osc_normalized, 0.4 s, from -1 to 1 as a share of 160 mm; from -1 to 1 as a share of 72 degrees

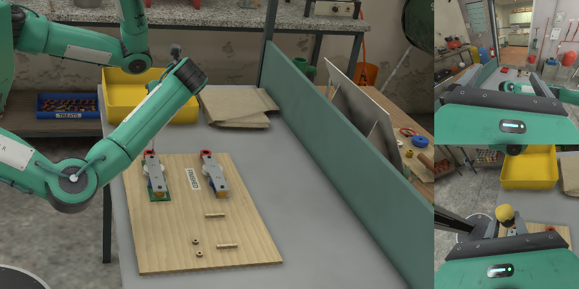R 532 170 1058, -46 63 -62, 81 59 0, 33. L 522 144 1378, 68 -73 -7, -73 -65 -22, 110. Camera 788 -1147 1665, -5 88 -48, 99 12 11

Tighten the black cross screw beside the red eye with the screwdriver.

[-0.008, 0.010, -0.046, 0.000, 0.000, 0.000, 0.59, 0.000, 0.000, 0.000, 0.000, 0.000, 0.000, -1.00]
